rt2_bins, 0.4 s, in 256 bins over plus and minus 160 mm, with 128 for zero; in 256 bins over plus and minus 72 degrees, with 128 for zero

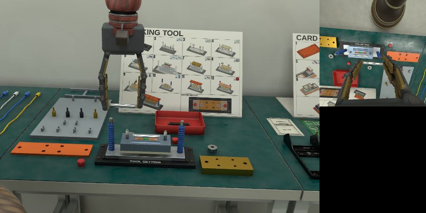R 572 -83 959, 0 1 -100, -34 94 1, 69. Camera -103 -322 1246, 90 20 -39, 23 -97 4

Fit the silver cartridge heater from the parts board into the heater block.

0 119 84 102 128 128 128 129
